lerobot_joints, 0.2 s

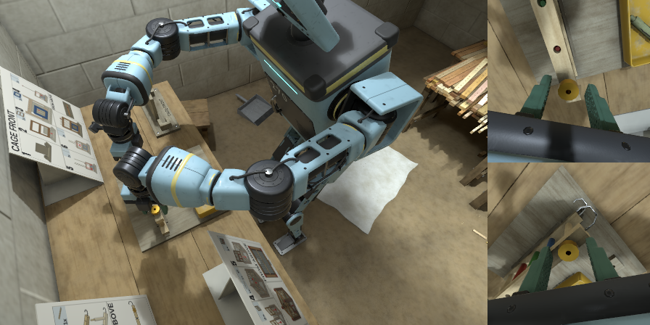R joints 115 15 -99 64 -84 84 79, 604 -98 131, 0 0 -100, -50 -87 0, 46. L joints 115 15 -99 65 -84 83 -70, 605 94 129, 1 0 -100, -87 49 -1, 46. Torso joints 442. Base. Camera 582 553 886, -29 -51 -81, -88 48 1
{"right_j1.pos": 115.4, "right_j2.pos": 14.9, "right_j3.pos": -99.0, "right_j4.pos": 64.4, "right_j5.pos": -83.7, "right_j6.pos": 83.8, "right_j7.pos": 78.8, "right_grip.pos": 42, "left_j1.pos": 115.4, "left_j2.pos": 14.6, "left_j3.pos": -99.3, "left_j4.pos": 64.5, "left_j5.pos": -83.9, "left_j6.pos": 83.1, "left_j7.pos": -69.7, "left_grip.pos": 42, "t1.pos": 441.8, "forward.pos": 0.0, "left.pos": 0.0, "turn_left.pos": 0.0}

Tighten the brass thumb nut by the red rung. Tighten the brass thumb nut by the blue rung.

{"right_j1.pos": 114.7, "right_j2.pos": 14.9, "right_j3.pos": -98.0, "right_j4.pos": 64.2, "right_j5.pos": -84.6, "right_j6.pos": 84.4, "right_j7.pos": 50.3, "right_grip.pos": 42, "left_j1.pos": 115.5, "left_j2.pos": 14.6, "left_j3.pos": -99.5, "left_j4.pos": 64.4, "left_j5.pos": -83.4, "left_j6.pos": 82.9, "left_j7.pos": -41.5, "left_grip.pos": 42, "t1.pos": 441.8, "forward.pos": 0.1, "left.pos": 0.0, "turn_left.pos": 0.0}
